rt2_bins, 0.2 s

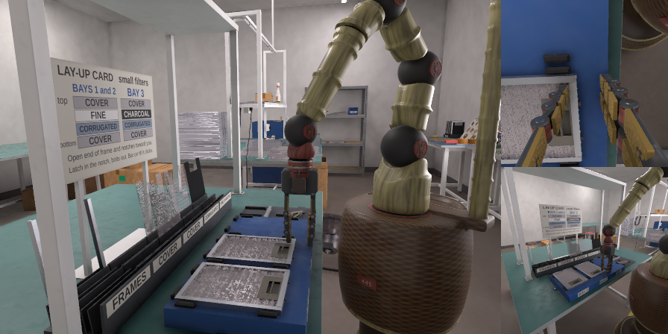R 378 -99 820, 0 0 -100, -61 79 0, 42. Base. Camera 1003 461 1152, -63 -76 -17, -77 64 -2

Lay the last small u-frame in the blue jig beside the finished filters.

0 128 128 128 128 128 128 179 128 128 128
